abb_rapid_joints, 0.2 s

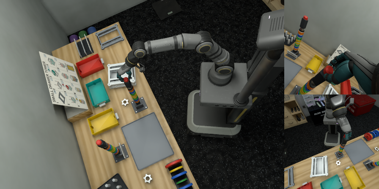R joints -1 25 15 64 7 52 -7, 596 165 1183, 1 16 -99, 94 34 6, 19, tips 13 24 104, 18 57 106, 3 54 105. Torso joints 571. Base. Camera 272 672 2268, 19 -35 -92, -98 -11 -16
MoveAbsJ [-1.4,24.9,14.7,64.0,7.1,52.2,-7.3], vmax, fine, tool0;
g_MoveTo 19.4;
Set_thumb [12.9,23.5,104.2];
Set_index [18.2,56.9,105.8];
Set_middle [3.1,54.1,104.6];
Set_torso [571.5];
Set_base [0.0,0.0,0.0];

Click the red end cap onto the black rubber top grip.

MoveAbsJ [-1.4,25.0,14.7,63.6,7.1,52.4,-7.3], vmax, fine, tool0;
g_MoveTo 4.1;
Set_thumb [14.0,29.9,102.5];
Set_index [17.5,50.8,104.4];
Set_middle [3.6,52.6,104.1];
Set_base [-0.1,-0.1,0.0];
